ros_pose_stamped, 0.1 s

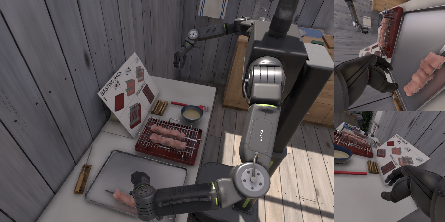R 473 -300 162, -5 26 -96, 62 77 17, 24, tips 13 21 105, 20 58 105, 5 58 106, -8 34 55, -18 33 50. L 430 503 111, 62 -2 -79, 1 100 -1, 34, tips 12 -16 105, 20 -63 106, 6 -63 105, -8 -34 55, -18 -33 50. Base. Camera 207 840 858, 21 -70 -68, -95 -30 1
right_pose: {position: {x: 0.4730, y: -0.3005, z: 0.1621}, orientation: {x: -0.320, y: -0.938, z: -0.115, w: 0.068}}
right_gripper: {position: 0.0241}
right_thumb: {thumb_x: 0.0130, thumb_y: 0.0211, thumb_z: 0.1047}
right_index: {index_x: 0.0198, index_y: 0.0576, index_z: 0.1050}
right_middle: {middle_x: 0.0052, middle_y: 0.0581, middle_z: 0.1056}
right_ring: {ring_x: -0.0084, ring_y: 0.0336, ring_z: 0.0552}
right_little: {little_x: -0.0176, little_y: 0.0332, little_z: 0.0500}
left_pose: {position: {x: 0.4303, y: 0.5026, z: 0.1108}, orientation: {x: 0.005, y: 0.945, z: -0.009, w: 0.327}}
left_gripper: {position: 0.0344}
left_thumb: {thumb_x: 0.0122, thumb_y: -0.0157, thumb_z: 0.1048}
left_index: {index_x: 0.0200, index_y: -0.0629, index_z: 0.1055}
left_middle: {middle_x: 0.0055, middle_y: -0.0626, middle_z: 0.1052}
left_ring: {ring_x: -0.0085, ring_y: -0.0338, ring_z: 0.0555}
left_little: {little_x: -0.0182, little_y: -0.0325, little_z: 0.0504}
base: {forward: 0.0000, left: 0.0000, turn_left: 0.000}

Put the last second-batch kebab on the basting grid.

right_pose: {position: {x: 0.4729, y: -0.3005, z: 0.1619}, orientation: {x: -0.320, y: -0.938, z: -0.115, w: 0.068}}
right_gripper: {position: 0.0244}
right_thumb: {thumb_x: 0.0129, thumb_y: 0.0214, thumb_z: 0.1047}
right_index: {index_x: 0.0199, index_y: 0.0576, index_z: 0.1050}
right_middle: {middle_x: 0.0053, middle_y: 0.0580, middle_z: 0.1057}
right_ring: {ring_x: -0.0083, ring_y: 0.0339, ring_z: 0.0556}
right_little: {little_x: -0.0183, little_y: 0.0333, little_z: 0.0493}
left_pose: {position: {x: 0.4310, y: 0.5199, z: 0.0888}, orientation: {x: 0.004, y: 0.946, z: -0.002, w: 0.326}}
left_thumb: {thumb_x: 0.0121, thumb_y: -0.0159, thumb_z: 0.1048}
left_middle: {middle_x: 0.0055, middle_y: -0.0634, middle_z: 0.1052}
left_ring: {ring_x: -0.0085, ring_y: -0.0337, ring_z: 0.0548}
left_little: {little_x: -0.0180, little_y: -0.0325, little_z: 0.0505}
base: {forward: 0.0001, left: 0.0000, turn_left: 0.000}
